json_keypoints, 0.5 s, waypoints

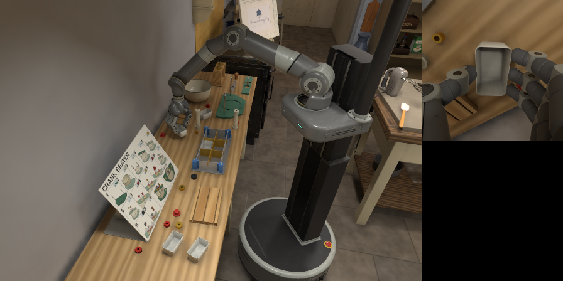R 549 -456 71, 3 1 -100, 94 34 3, 44, tips 0 -35 176, 30 33 178, 0 33 178, -30 33 178. Base. Camera 847 910 1036, -27 -75 -61, -94 33 1
{"arm": {"points": [546.2, -457.1, 190.7, 519.4, -466.7, 69.8, 579.5, -444.8, 71.7], "thumb": [0.0, -34.7, 175.8], "index": [30.3, 32.5, 178.0], "middle": [0.0, 32.6, 177.7], "ring": [-30.3, 32.6, 178.0]}, "base": [0.0, 0.0, 0.000]}

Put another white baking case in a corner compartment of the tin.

{"arm": {"points": [468.7, -404.7, 257.8, 447.9, -402.7, 137.1, 496.7, -406.9, 138.6], "thumb": [0.0, -26.5, 173.9], "index": [30.3, 27.9, 177.0], "middle": [0.0, 27.9, 176.7], "ring": [-30.3, 28.0, 177.0]}}
